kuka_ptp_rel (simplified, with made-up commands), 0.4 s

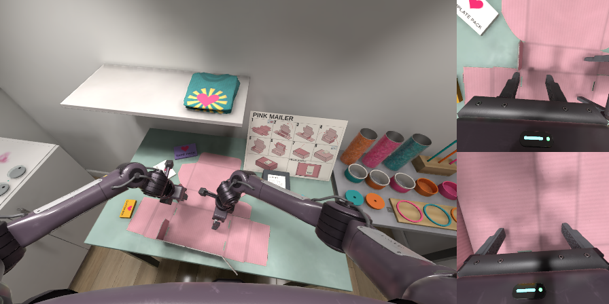R joints 40 7 -76 58 -52 -33 39, 435 54 33, 4 21 -98, 98 -20 -1, 110. L joints 31 49 -59 94 -50 -35 95, 475 214 109, 27 -11 -96, -20 -98 6, 50. Torso joints 929. Base. Camera 136 6 833, 62 1 -79, 2 -100 0

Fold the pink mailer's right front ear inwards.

R: PTP_REL {A1 -3.66, A2 10.06, A3 3.24, A4 23.51, A5 -10.59, A6 -8.25, A7 13.63}
R: GRIP(62.0)
L: PTP_REL {A1 -4.41, A2 -0.60, A3 -6.01, A4 3.64, A5 7.11, A6 -6.98, A7 0.09}
L: GRIP(80.0)
SET_torso({t1 1.5})
SET_base({forward 0.0, left -0.1, turn_left -0.04})
